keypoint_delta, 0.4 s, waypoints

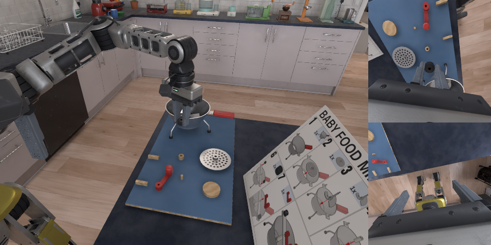R -213 216 181, 0 100 0, -18 0 -98, 110. L -2 378 568, 0 100 0, -75 0 66, 24. Base. Camera 1438, 1 57 83, 100 -2 0

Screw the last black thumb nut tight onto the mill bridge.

R500500500 L516486577513500471488500532 B500500500
